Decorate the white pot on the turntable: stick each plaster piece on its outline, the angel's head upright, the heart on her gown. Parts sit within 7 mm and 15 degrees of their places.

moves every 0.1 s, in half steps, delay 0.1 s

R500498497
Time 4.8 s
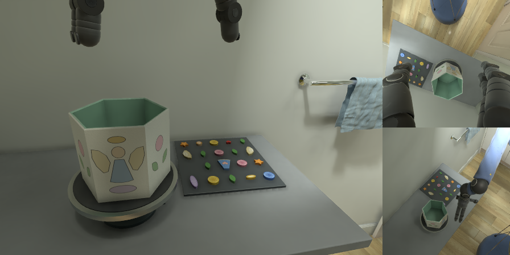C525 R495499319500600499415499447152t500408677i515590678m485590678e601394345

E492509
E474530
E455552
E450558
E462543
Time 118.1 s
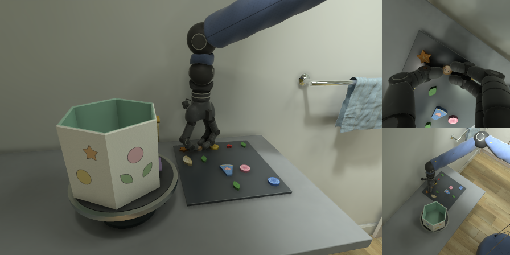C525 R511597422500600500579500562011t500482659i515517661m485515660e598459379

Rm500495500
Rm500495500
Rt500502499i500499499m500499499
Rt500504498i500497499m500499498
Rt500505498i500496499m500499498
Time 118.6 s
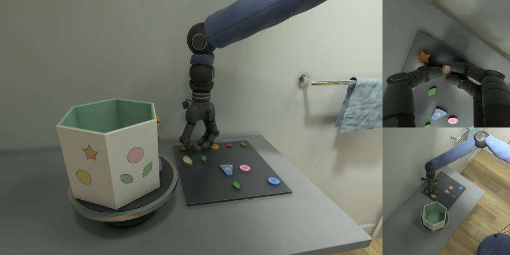C525 R511597422500600500579500562010t500481659i515517660m485510660e598459379

hold
Ri500495498
hold
R499494497
R499488497
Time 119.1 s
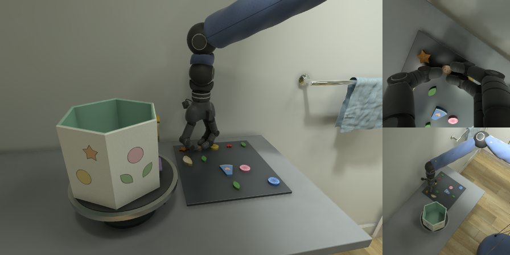C525 R511597422500600500579500562009t500481659i515517661m485510660e598459379

R499482497
R502474496499500502500t500505497i500494497
R501464494498504505500
R501456483488516517500
R501454468478528530500m500498500
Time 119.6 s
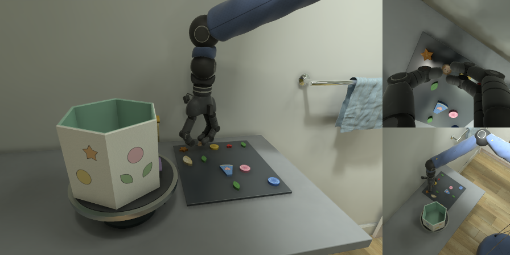C525 R511591421497600499580503560009t500481659i515517661m485510659e601456379

R500450450470536539500
R494444434466540542500t500506497
R487440420462542542500
R481438409460542541500i500493497
R479438403456542540500
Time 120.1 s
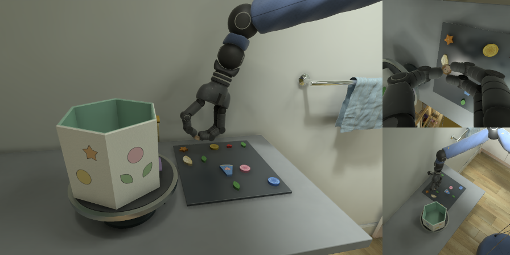C525 R509578405461590479587543524009t500482659i515517661m485510660e632462378

R477440400454542539500
R477442400452540540500e610564455
R477444400452538540500
R480446408453536538500
R480454412451534537500e579560450
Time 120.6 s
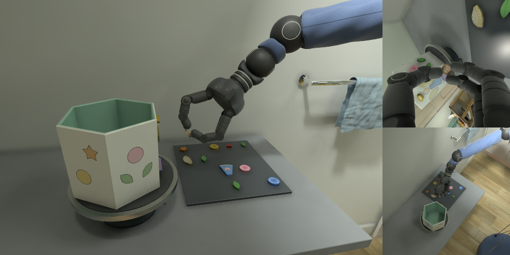C525 R502562380426561470568568472009t500482659i515517661m485510660e662476368

R483460425451530537500
R486466433453526538500
R489472445453524536500
R493478456453522536500
R495486467456518535500
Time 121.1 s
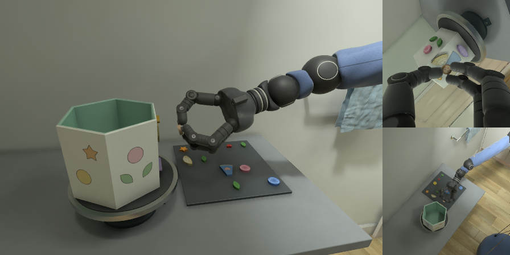C525 R498551364406523473535563431009t500482659i515517661m485510660e678492356

R496496479463514530500
R494500489475510522500
R492500494
R490500493496502505500
hold
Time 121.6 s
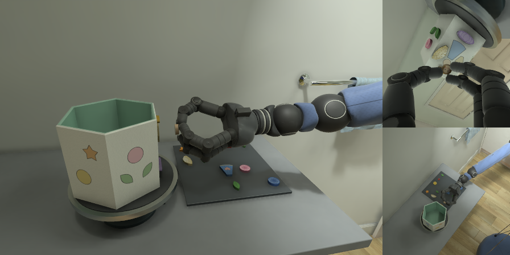C525 R496550360402500479518550416009t500482659i515517661m485510660e680506348

Ri500492496m500499500
hold
hold
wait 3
R497498497
hold
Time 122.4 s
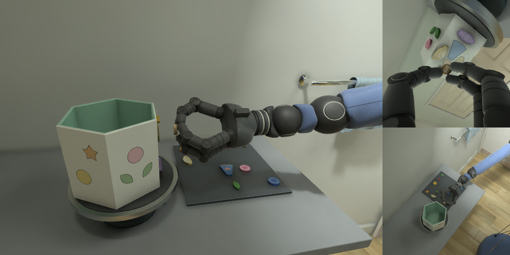C525 R496550360402499479518550415009t500482659i515517661m485510660e680507348

R499498497
hold
hold
R483496495
R466496492500498500500
R458496490
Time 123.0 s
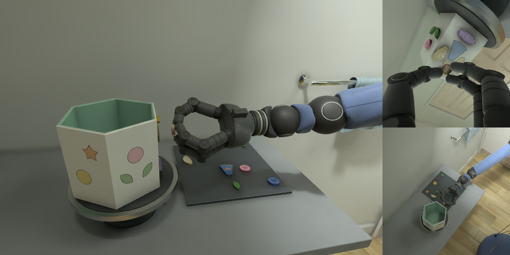C525 R493550360402499479518550415009t500482659i515517661m485510660e679507348

R463496490501498498500
R473496492e480502511
R484496493e486500507
R490498493e492502503
R493496495
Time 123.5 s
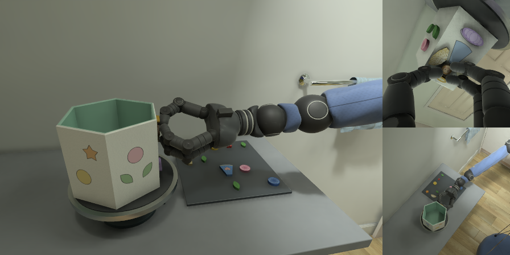C525 R486550359402500478519550415009t500482659i515517661m485510660e672509350

hold
R495496496
hold
hold
hold
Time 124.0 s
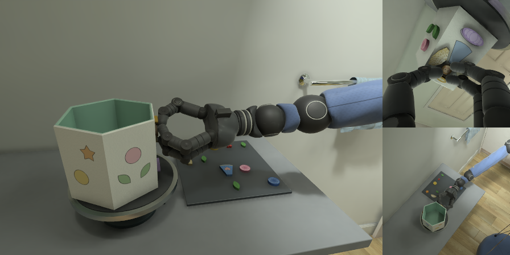C525 R486550358402500478519550415009t500482659i515517661m485510660e671510350

Rt500504498i500494496
Rt500501499i500498499m500499500
Rt500499500i500501500m500501500
Rt500498500i500502500m500502500
Rt500496500i500504500m500504500
Rt500495500i500505500m500505500
Rt500489501i500511500m500516500
Rt500490501i500510499m500517500
Ri500507499
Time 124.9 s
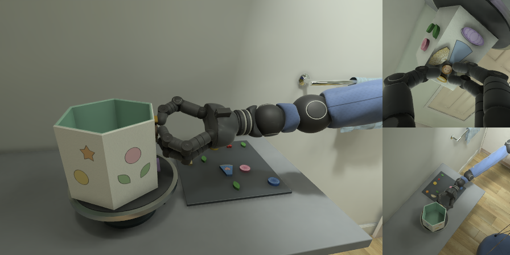C525 R485550358402500478519550415023t500475659i515523661m485517660e671510351

R499498497t500497500
Rt500499499
Rt500500499
R503498499
R513498501501500498500
R524498504502498495500
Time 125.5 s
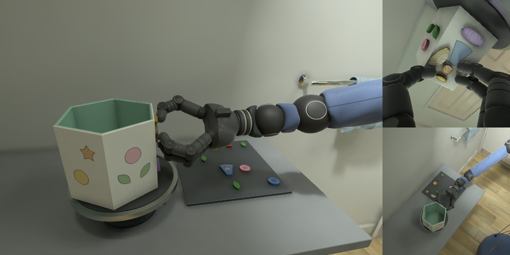C525 R486550358402500478519550415039t500468659i515530660m485530660e671510350

R524500506508492482500
R520506509515484467500
R529518519519480456500e493424541
R542530529523478449500
R557542540528476447500
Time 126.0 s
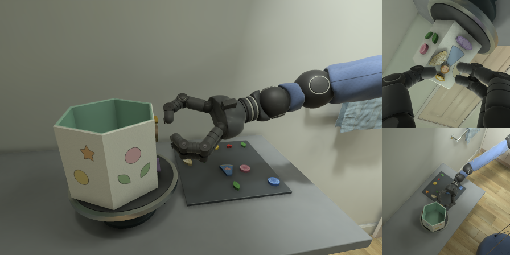C525 R492553361407521470536551422039t500468659i515530660m485530660e674498356

R568552550531476446500
R573558557532476448500
R574558559532478448500
R574558561533478449500
R572558560534478447500
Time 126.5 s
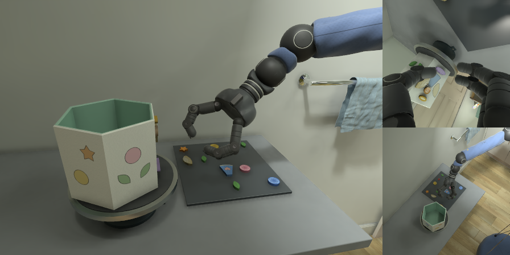C525 R510568374433566466571544445039t500468659i515530660m485530660e667479366

R566556558537480446500e419446541
R560552557540480445500
R549540548540480445500
R535530535537482446500
R518516519533486455500
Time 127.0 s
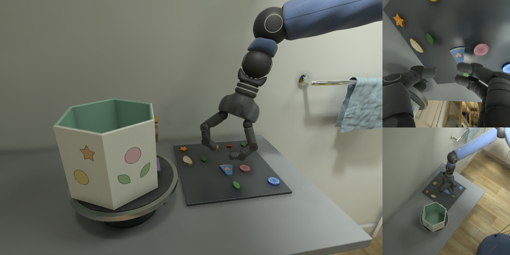C525 R527584390474595483593521471039t500468659i515530660m485530660e649467374

R506508507527490464500
R502506501517494477500
R498506499
R501506498
hold
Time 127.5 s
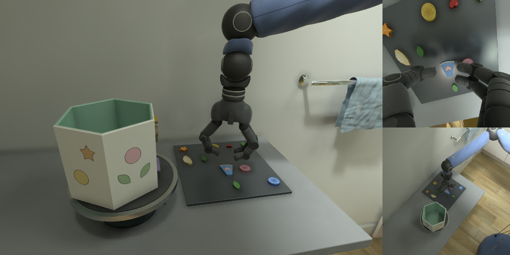C525 R531587393499600500598501480039t500468659i515530660m485530660e631463378

hold
hold
R499512493
R501526492
R501536492500498500500
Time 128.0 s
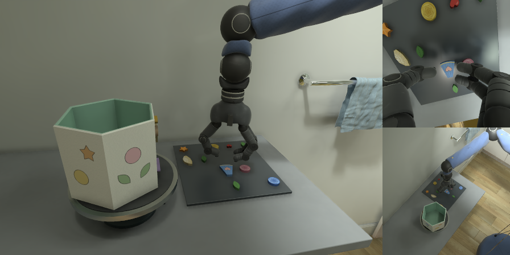C525 R531589393500600501598500480039t500468659i515530660m485530660e630464378

R500532496
R502524496
R502514496
R499504497
R499500497
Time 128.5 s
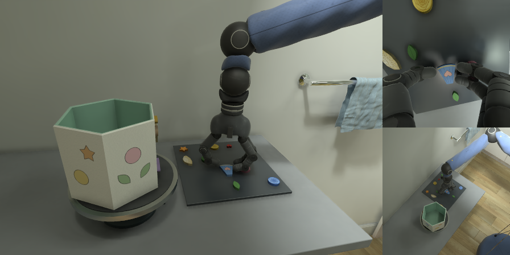C525 R531597392500600500598500481039t500468659i515530660m485530660e630468378

hold
hold
Rt500506500i500495500m500495500
hold
Ri500495500m500495500
Rt500499499i500499500m500499499
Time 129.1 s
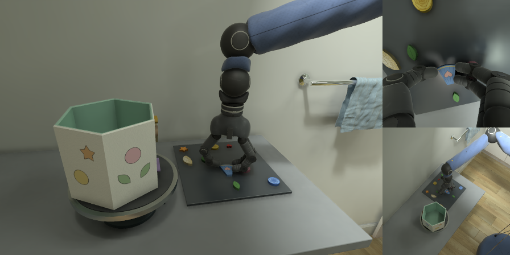C525 R531597392500600500598500481032t500472659i515527660m485526661e630469378

Rt500500498i500499499m500498498
Rt500503498i500498499m500497498
Rt500504498i500497499m500497499
hold
Rt500505498i500496499m500496499
R499494497
R499492497
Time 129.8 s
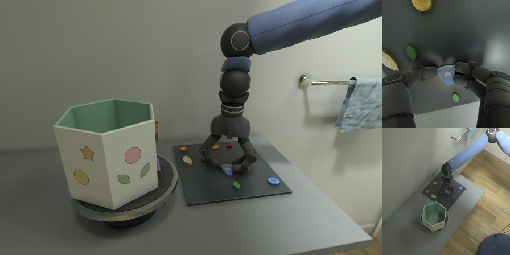C525 R531597392500600500598500481032t500471658i515526660m485526660e630469378

R499488497
R499480497500502500500
R499468497497502501500
R499466497491510509500
R499474493484524521500e563500491
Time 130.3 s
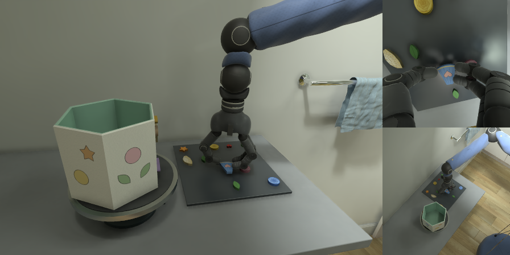C525 R531594392499600500598500480032t500471658i515526660m485526660e631467378

R495480487476538531500e584516483
R484476478470544537500
R473472468465546539500
R464468458463546538500
R456464452461544539500
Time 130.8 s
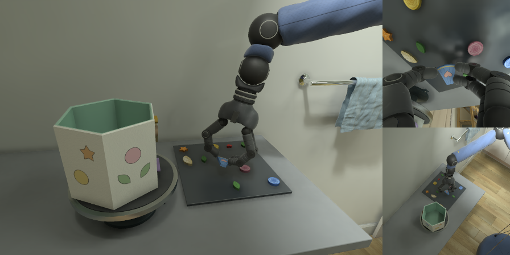C525 R527587388471594483584517449032t500471658i515526660m485526660e650471373

R449462447459542539500
R446460443456542540500
R444460443454542539500
R444460443452538540500
R444460444452536540500
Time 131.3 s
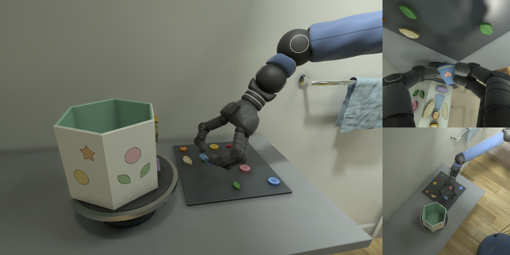C525 R513577375435570471552513416032t500471658i515526660m485526660e668483364

R447462448452534540500t500505499i500495498e540570454
R451466452451532542500e534572452
R458472457451528542500e523574453
R467478466453524543500e516582448
R476486474456520540500e508586447
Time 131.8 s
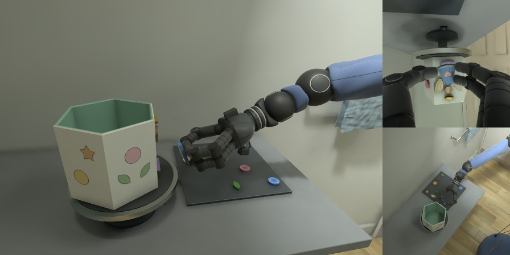C525 R499567363409531471525486404032t500471659i515526660m485526660e676500353

R488494484465516535500e505580450
R491496490475512526500
R492500494
R489500495
R493498497499500502500
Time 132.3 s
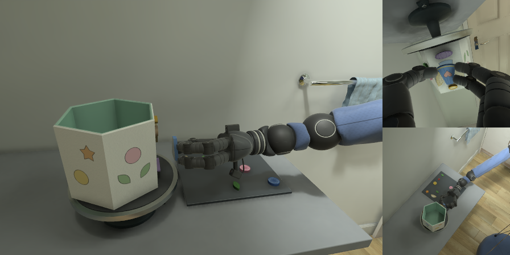C525 R495565359402502478520466408032t500471659i515526660m485526660e677516344

R497498497
hold
hold
R483496495499502502500
R467494494
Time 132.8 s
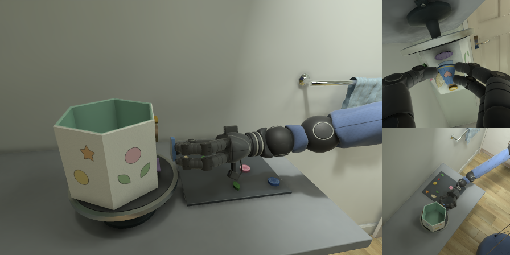C525 R494565359402501478520466408032t500471659i515526660m485526660e676517343

R460494491501500503500
R464496493
R475498493500502500500
R485496495
R492496494500500500500
